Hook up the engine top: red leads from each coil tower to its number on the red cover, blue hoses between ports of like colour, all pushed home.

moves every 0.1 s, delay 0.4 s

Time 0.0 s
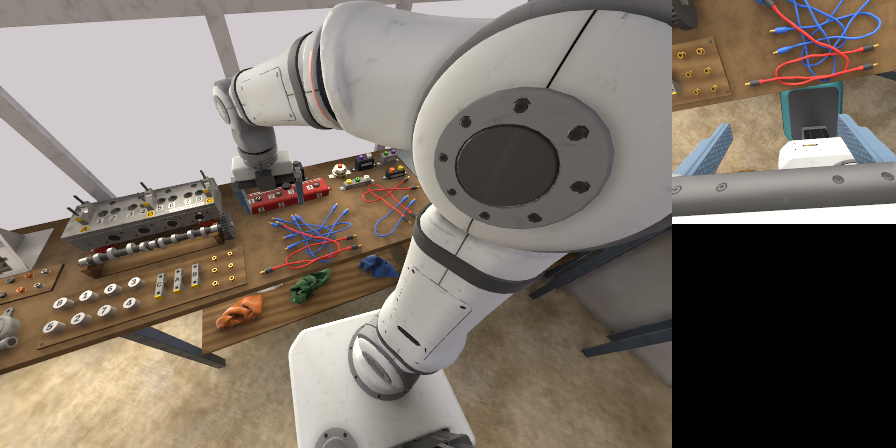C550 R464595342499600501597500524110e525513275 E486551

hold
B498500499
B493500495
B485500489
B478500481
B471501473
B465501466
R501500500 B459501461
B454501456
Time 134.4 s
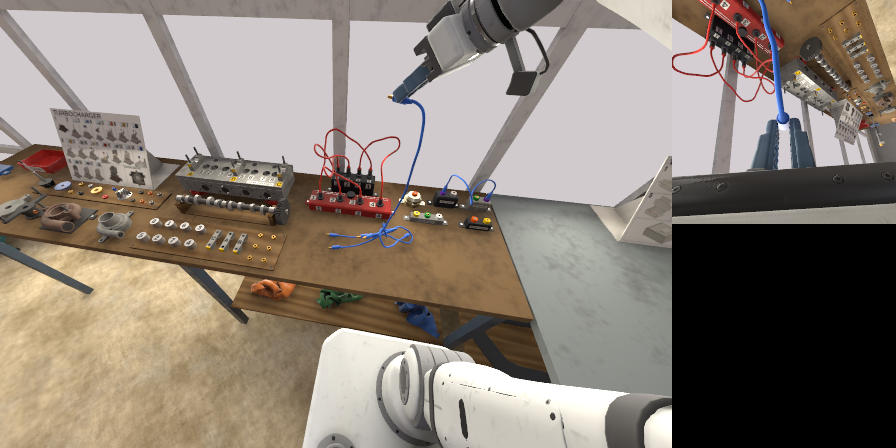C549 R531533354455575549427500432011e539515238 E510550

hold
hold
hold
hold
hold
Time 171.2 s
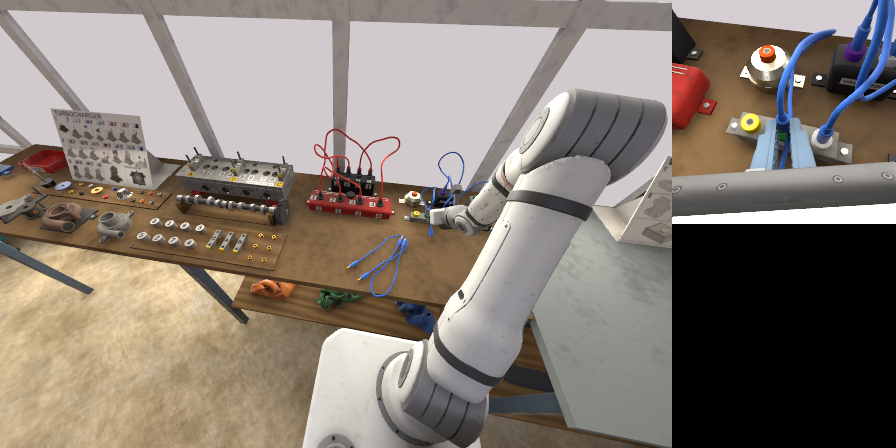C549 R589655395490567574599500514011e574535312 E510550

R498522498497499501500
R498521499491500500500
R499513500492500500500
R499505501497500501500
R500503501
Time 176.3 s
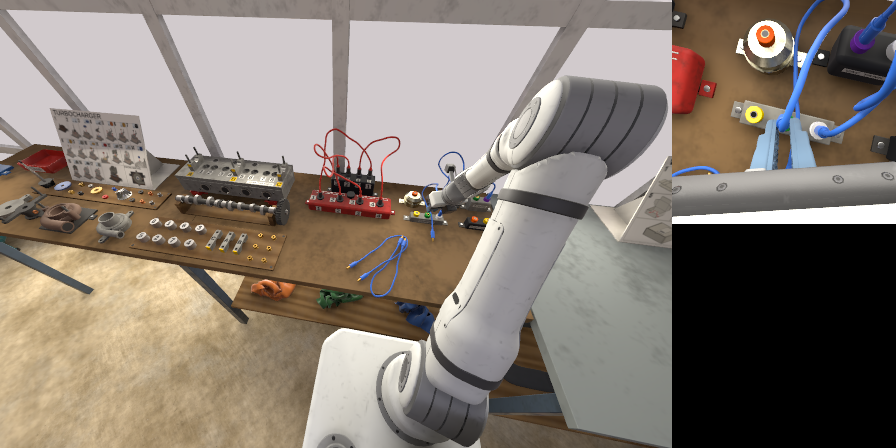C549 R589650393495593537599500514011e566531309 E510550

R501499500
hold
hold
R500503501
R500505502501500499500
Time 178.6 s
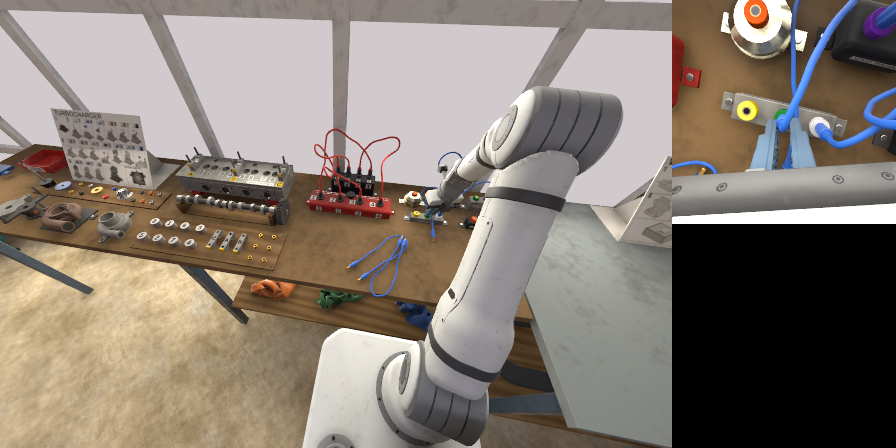C549 R589655394497597524599499514011e566535316 E510550

R499508499495500500500
R499500500500500501500
R500498501501500501500
R500497501
hold
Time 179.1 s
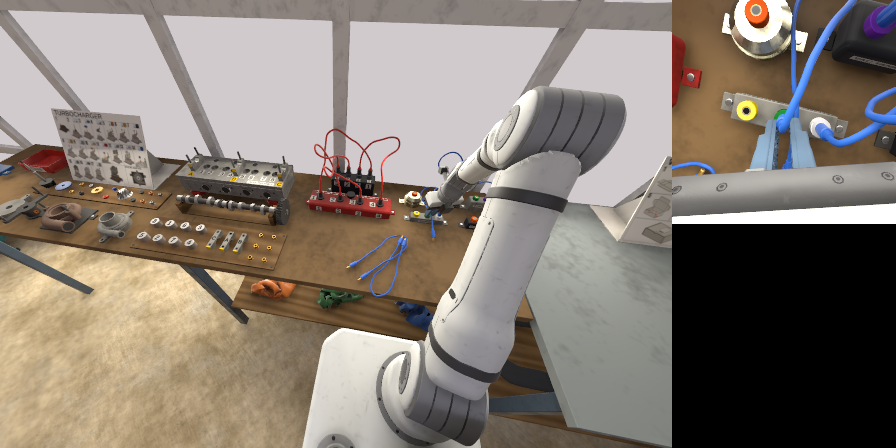C549 R590655394497596526599499514011e567535315 E510550

hold
R500497501501500500512
hold
hold
hold
hold
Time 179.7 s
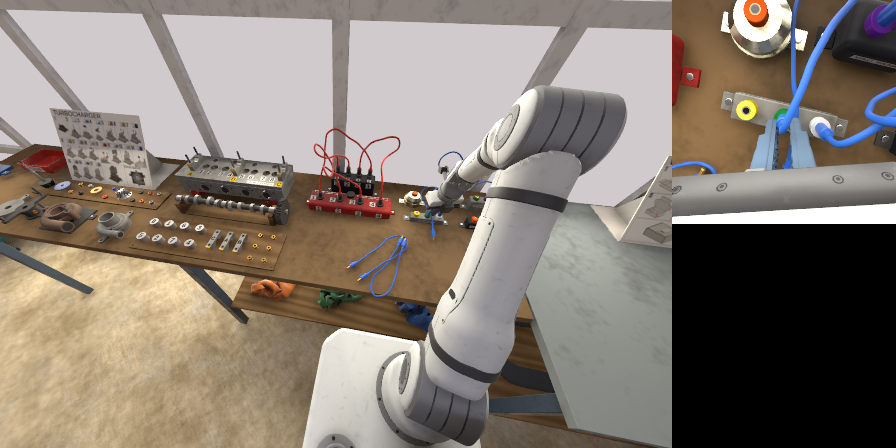C550 R589655393497596526599500514011e566535314 E510550

hold
R500492498
R500478494
R501469487493502500503
R503469478480507498500
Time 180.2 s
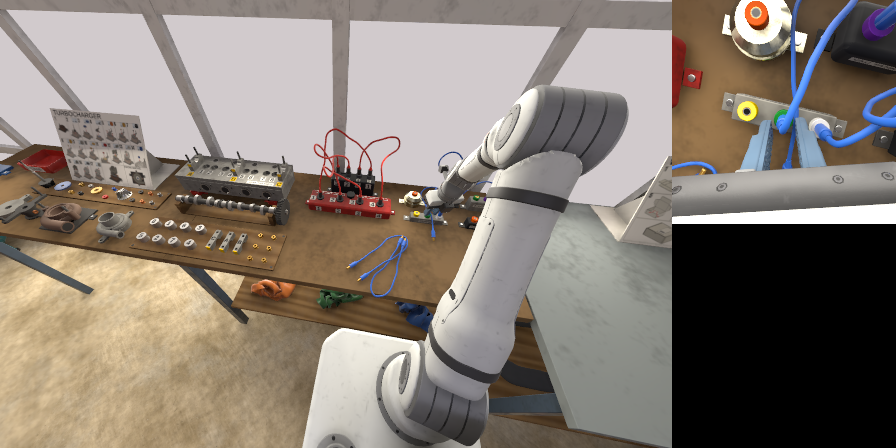C550 R589655393497596527599500514023e566534314 E510550

R504486475471511497500
R504512476466512498500
R503529480469510499497
R501530486478507500500
R499519491488504500500
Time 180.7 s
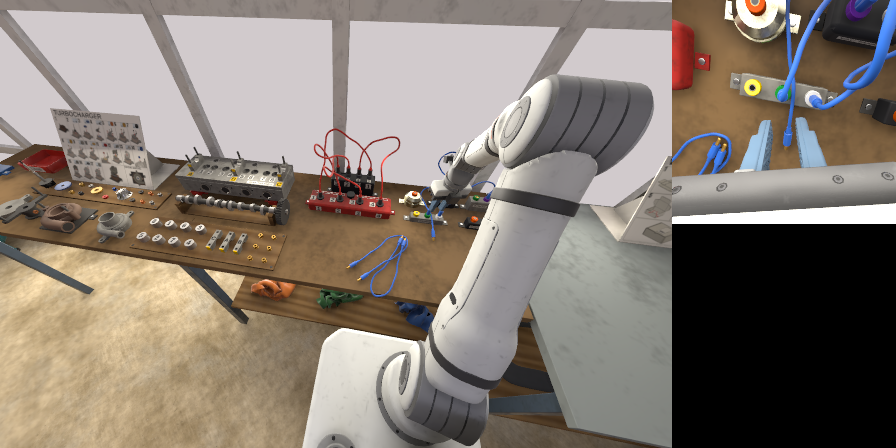C549 R590643385500600504600500505026e564531311 E510550

R499508495
R500502499499501500500
hold
hold
hold
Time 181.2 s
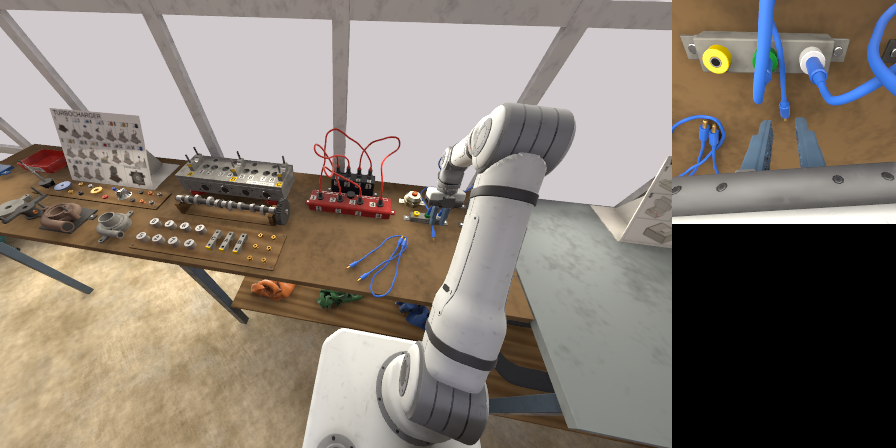C550 R591654378498595470600500493023e567543324 E510550

hold
R500512498499501500497
R500523495497501500500
R501526494497501501500
R500521494
R500512495
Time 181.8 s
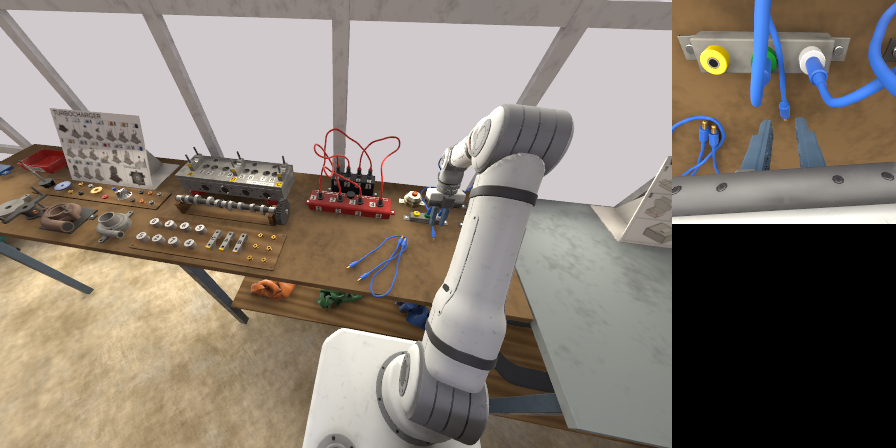C549 R591656378498595469600500492023e568544326 E510550

R500506498500500499480
hold
hold
hold
R500497500
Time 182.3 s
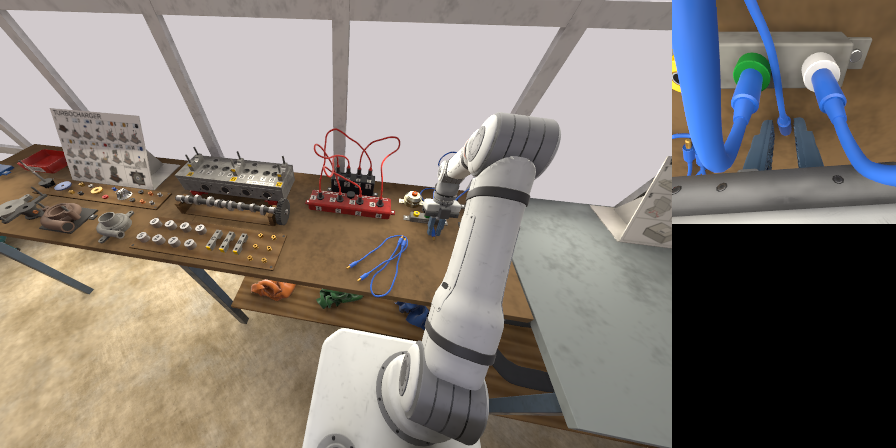C549 R591665375497594467600500491012e569548328 E510550

R501482499
R502465497501500500500
R507452495509500500500
R513446494518499500500
R522447496524499500500
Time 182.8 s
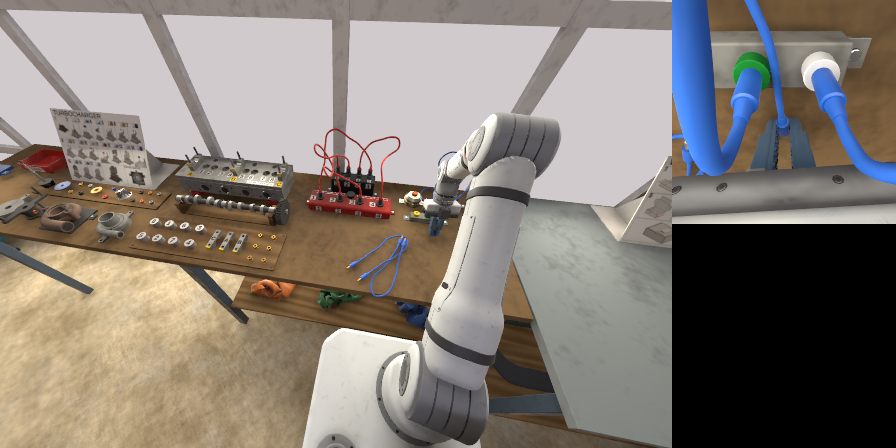C550 R591660375498594467600500491011e569547327 E510550

R530452502526498499500
R540463511529498499500
R546473519532498499500
R547483524532498499500
R545490528531498498500
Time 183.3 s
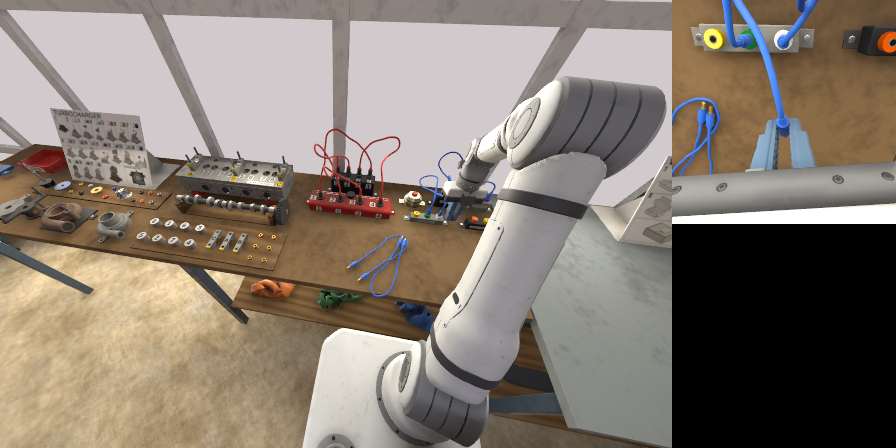C549 R600635374498600500600501494011e567528304 E510550

R542498531529498498500
R539503533527499499500
R535506533525499499500
R528508529521499499500
R519507521515499499500
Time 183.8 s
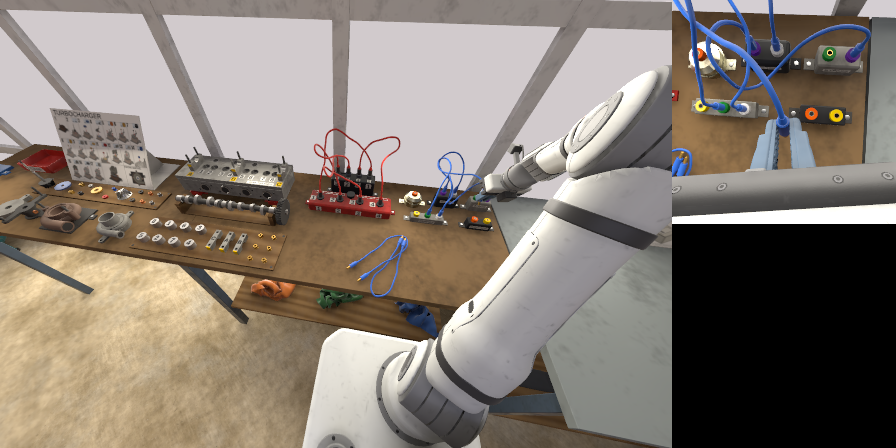C549 R624626387500585553600501499011e575526295 E510550

R508504511508500499500
hold
R498500501
hold
hold
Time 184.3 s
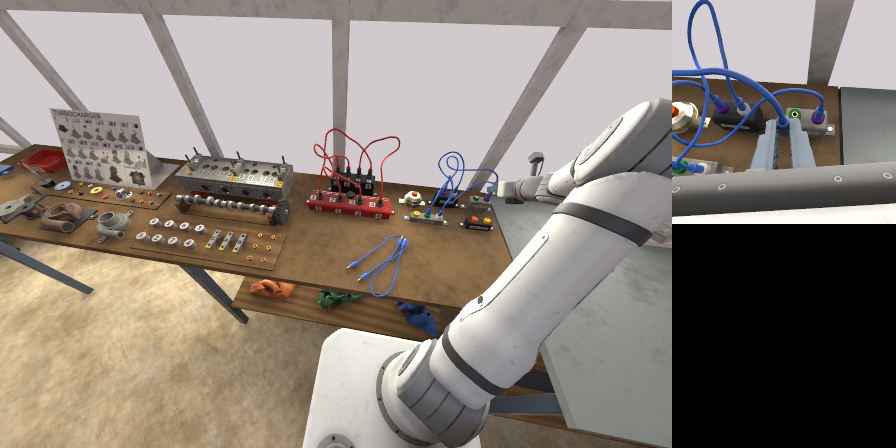C550 R637630399501564577600499500011e586534301 E510550

hold
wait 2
R504512504500500501500
R508524509
R509529519
R507524527
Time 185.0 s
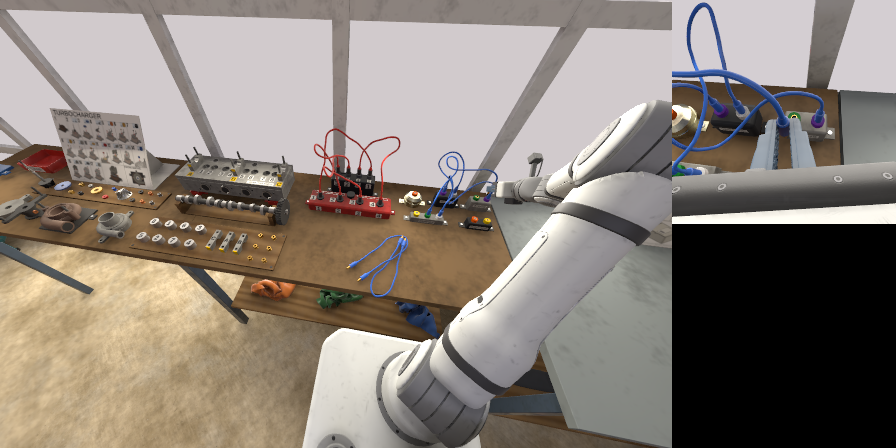C550 R637630399500564577600499500011e586534301 E510550

R503516528
R501508524
R500502513
hold
R500499500
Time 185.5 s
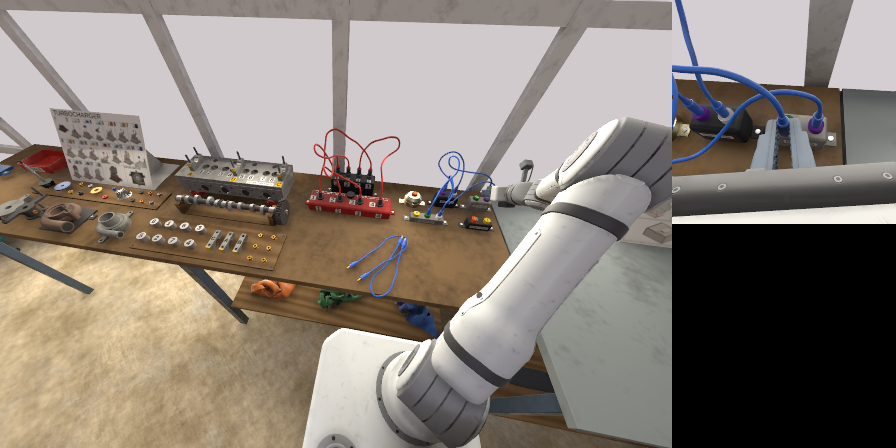C550 R640642409500564576600500500011e593545311 E510550

hold
R500500500501500500500
R500504498505499500500
R500509496508500500500
R501511497507500500500
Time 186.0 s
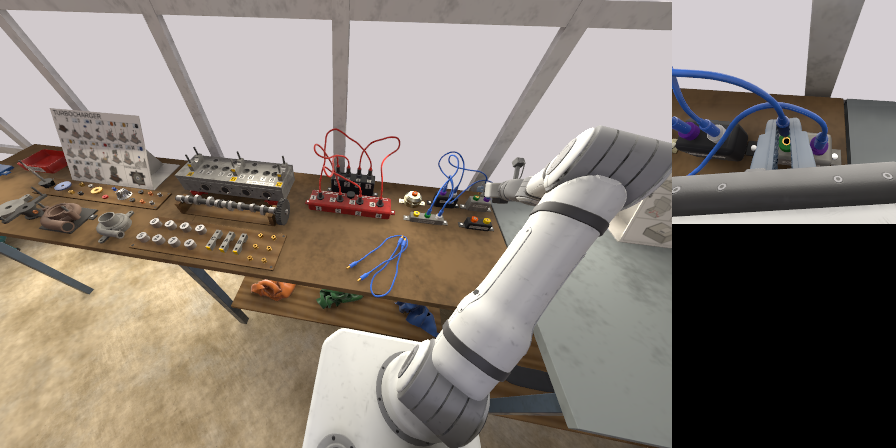C550 R641643413500564577600500500011e593547313 E510550

R501510499503500500500
R500510499500500501500
R499512499498500501500
R499515499496500500500
R498518499494500500500
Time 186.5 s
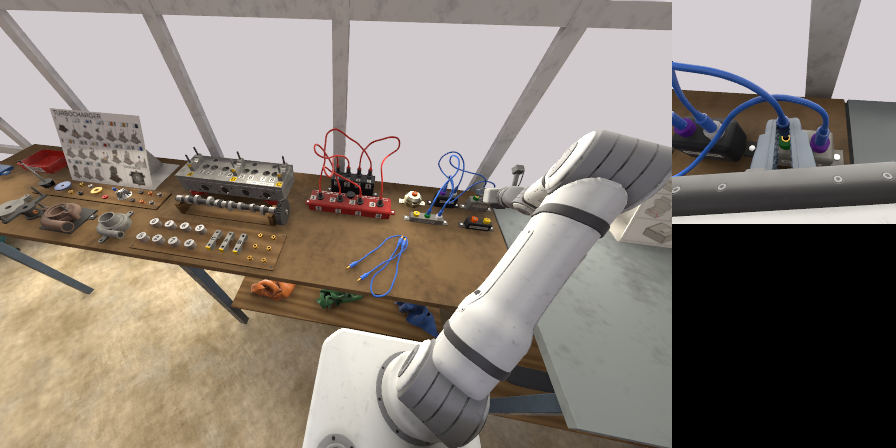C549 R641646412500557582600500501011e596549313 E510550

R498521498492501501500
R498524498492500502500
R497523498497500502500
R497521497502500501500
R497522497498500502500
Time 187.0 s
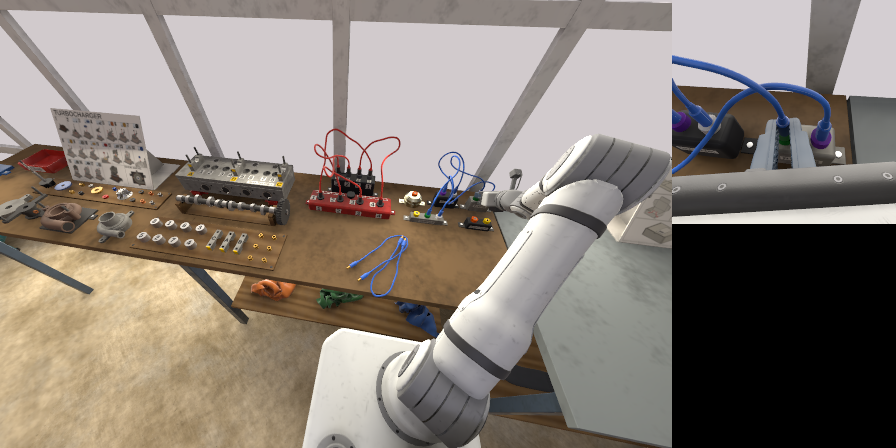C549 R641649413500559581600500500011e596550315 E510550

R497521498493500501500
R499511499495500501500
R500500500499499501500
R500497500
R500497500500500500500
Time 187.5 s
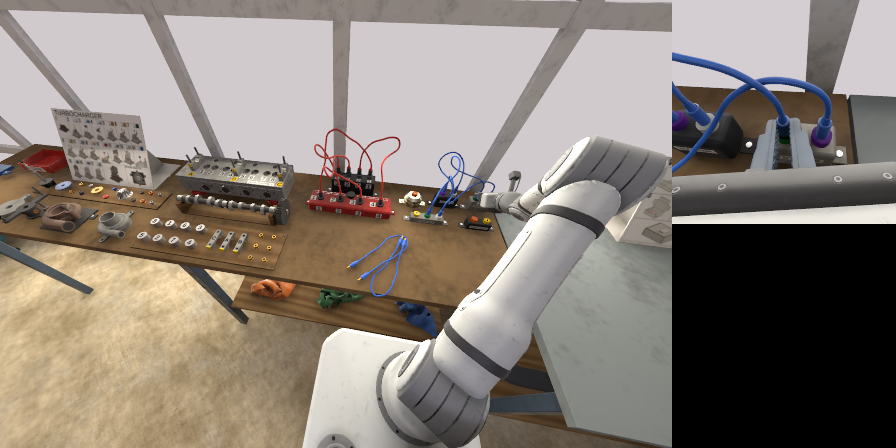C549 R641649413500557582600500500011e597551316 E510550

hold
hold
R500497500501500500512
hold
hold
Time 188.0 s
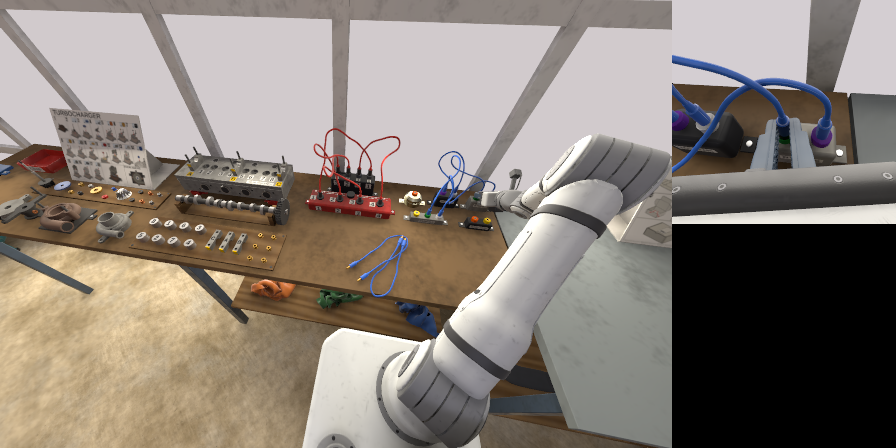C550 R641649412500559581600500500011e596550314 E510550

hold
R500500497
R500489485
R500476471500500500503
R500466459
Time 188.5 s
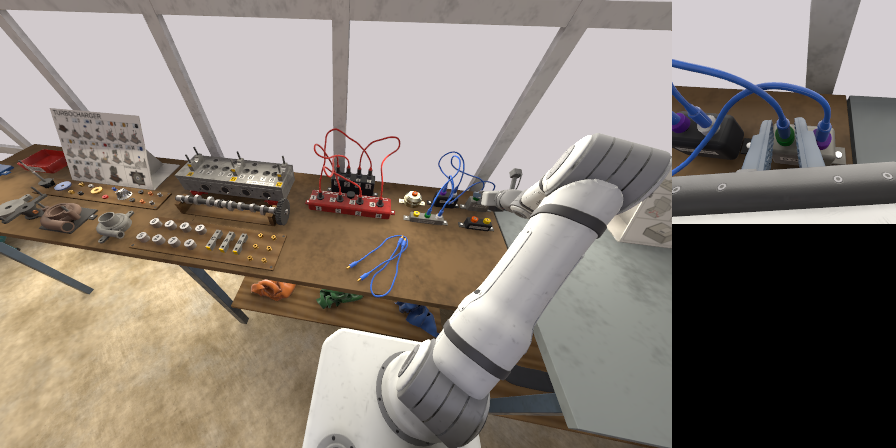C549 R641648412500558582600500500023e596550314 E510550

R500463453497501500500
R498463450490505501500
R495467448482510502500
R488480444478512502500
R480494442477512503500
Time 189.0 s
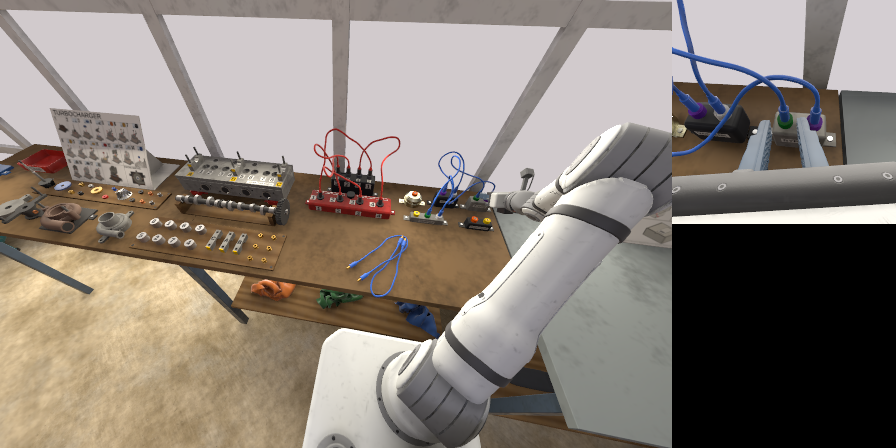C550 R641638398500558581600500500026e591537301 E510550

R467502453478512504500
R455504468479512504500
R447503478480511505500
R445502481480511505500
R443502481480512506500
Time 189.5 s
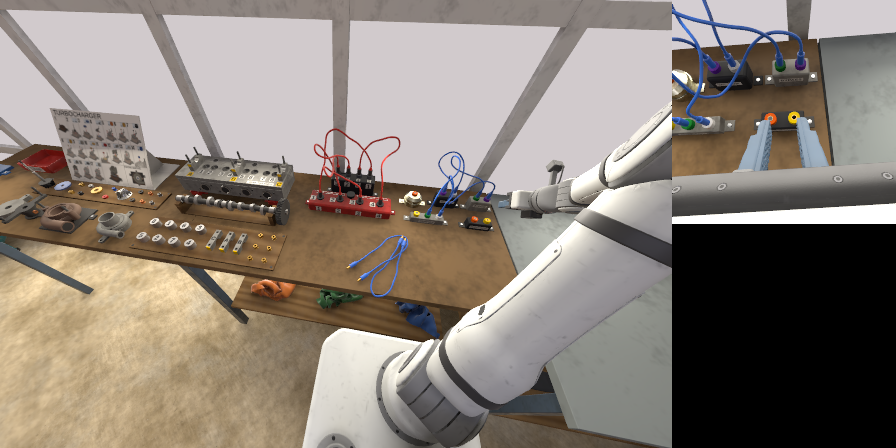C549 R634626370510581557598501481026e572521285 E510550

R439502481479512508500
R436501481479512509500
R435500482480512510500
R434500482481513511500
R434500482481513513500
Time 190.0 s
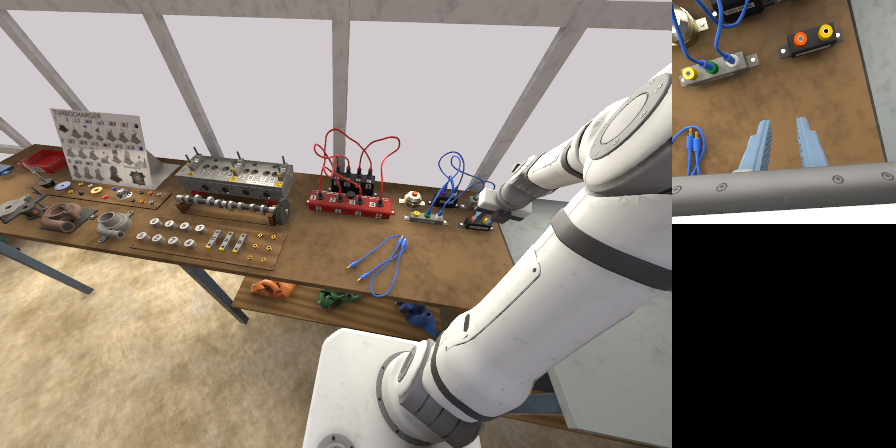C549 R605628358509597523592501460026e558517281 E510550

R434501482481512514500
R433504483482512515500
R436514485483512515500
R443529487483513516500
R451540488484513517500
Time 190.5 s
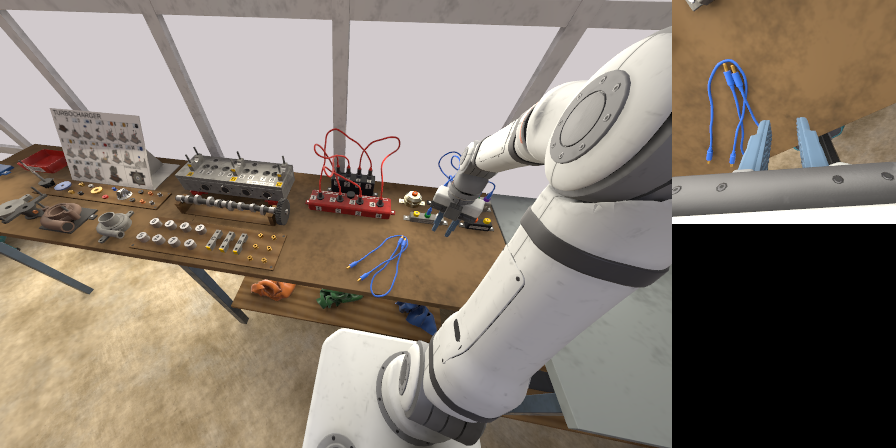C549 R570628348490599488580500440026e552517283 E510550

R456546490485513518500
R463545491488511516500
R472539492492508511500
R482526494495505507500
R492512497
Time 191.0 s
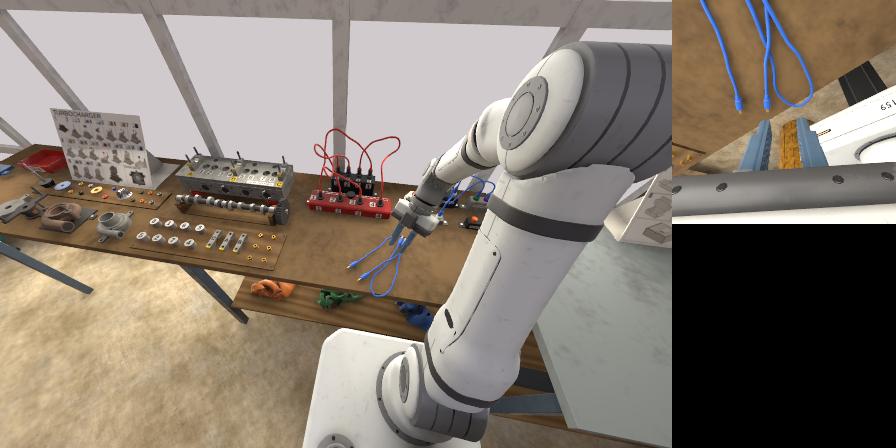C550 R540641340459584465564500423026e552525302 E510550

hold
hold
hold
R492509495499499503494
R484517490497498505500
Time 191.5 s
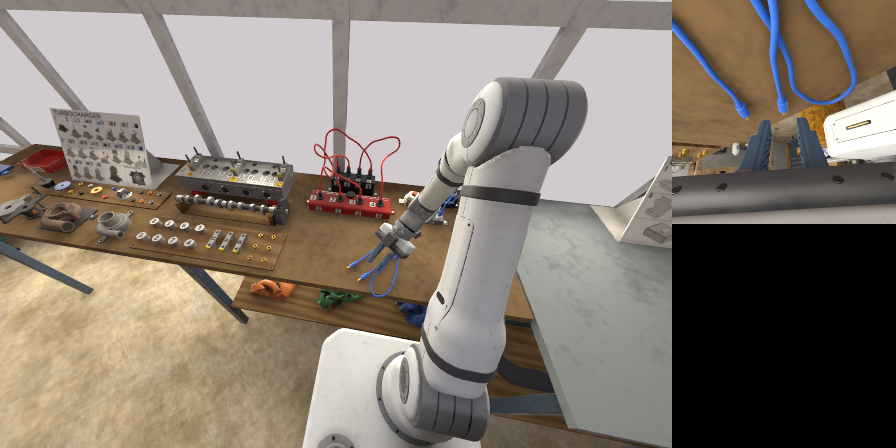C549 R529656337443573461556500417026e554532315 E510550

R484521490497499504500
R488519493
R494512495
R498505498500500500480
hold
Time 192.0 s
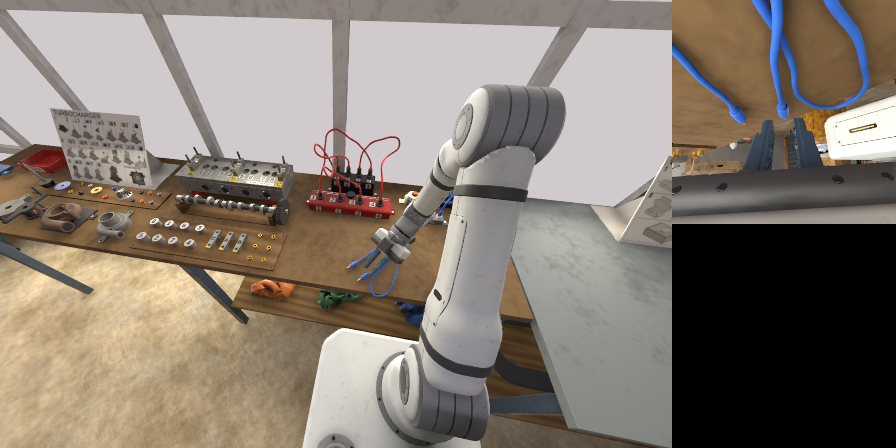C550 R524662334440569458557500418020e554537321 E510550

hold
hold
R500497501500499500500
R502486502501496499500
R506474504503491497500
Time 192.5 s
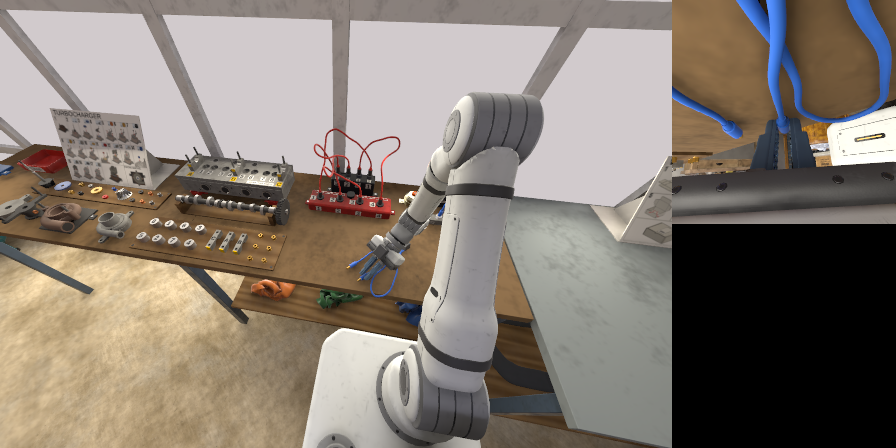C549 R523665333440568458557500418011e553539323 E510550

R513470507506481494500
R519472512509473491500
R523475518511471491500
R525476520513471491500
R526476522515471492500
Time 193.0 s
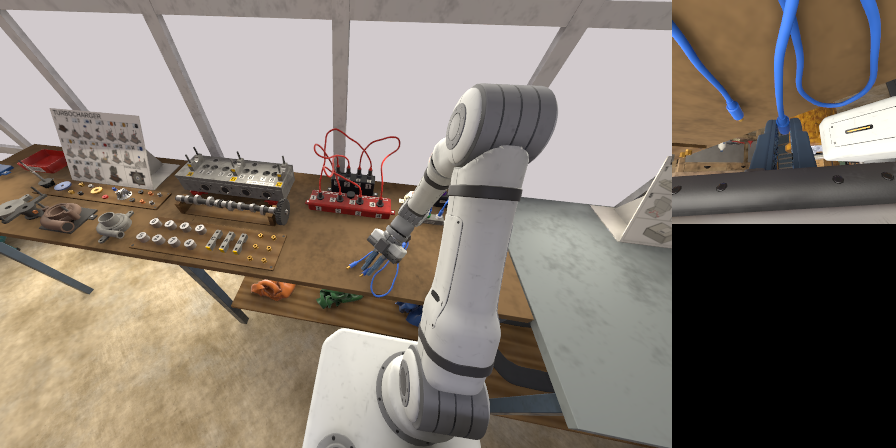C549 R526656335450573453569501428013e550533317 E510550

R524476523517471494500
R524476525519472496500
R524476526520473497500
R524476526521474499500
R524477527522474501500
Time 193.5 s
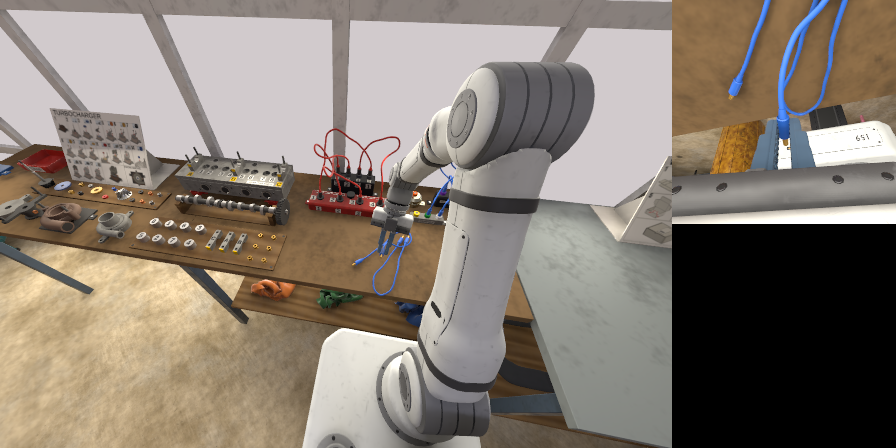C550 R540641347491592461598501480010e544525304 E510550

R526479527523475504500
R527483526523476506500
R529488523523478509500
R530492521522479511500
R530496518521481512500
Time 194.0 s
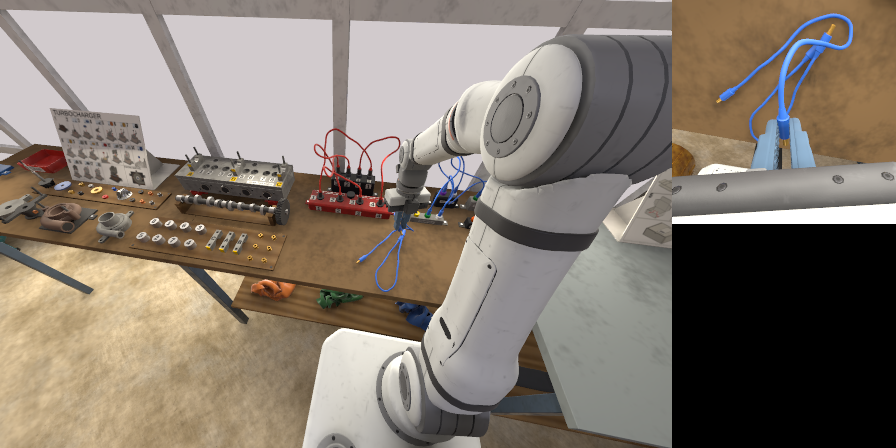C549 R552630361500600495597501524010e546518288 E510550

R528501514520482512500
R528503512520483514500
R529504511521483517500
R535506512519486515500
R545509512513491510500
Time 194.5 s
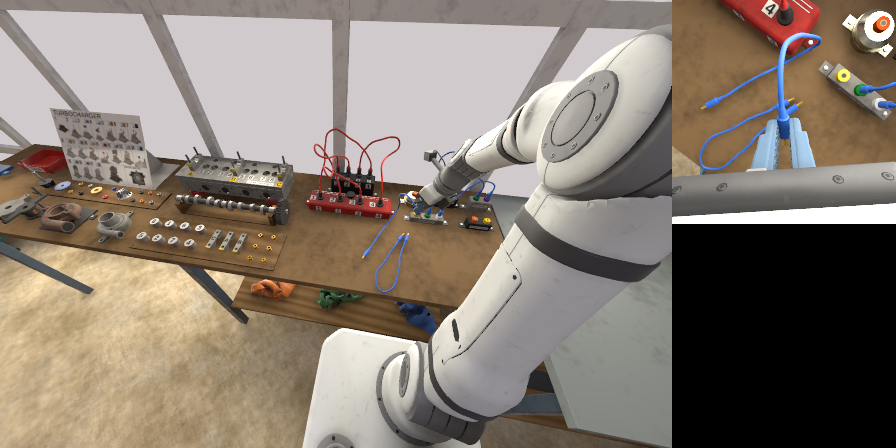C549 R568627371476592530581502559010e554517284 E510550

R552512511506496505500
R556515511
R557516512
R558516512
R558516511500500500500
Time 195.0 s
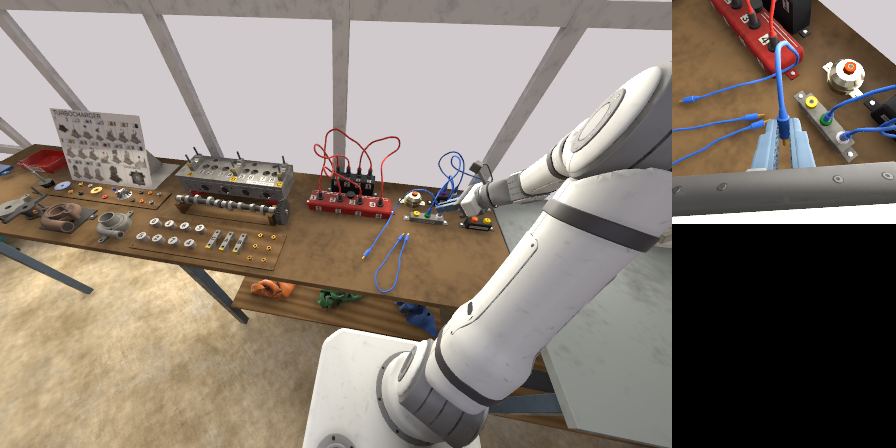C549 R593632377450574544567501574010e575526296 E510550

R556517512
R546519513
R529520513
R514516510
R505508506
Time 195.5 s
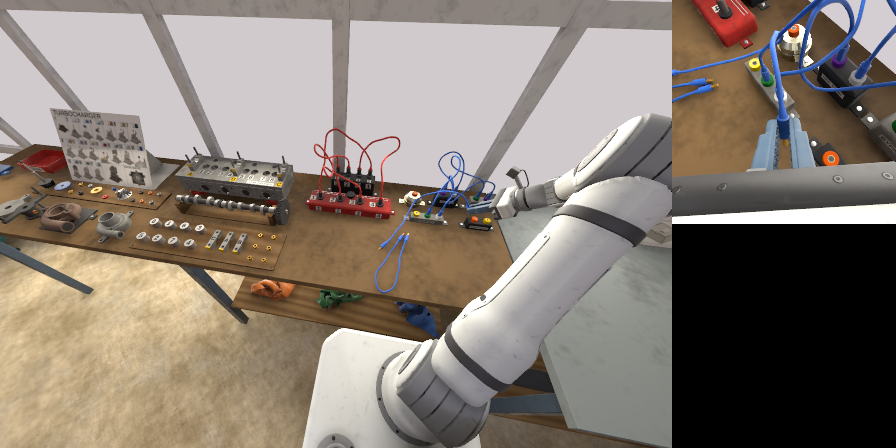C549 R621640383449574544566501575010e595542305 E510550

hold
hold
hold
hold
R497505504
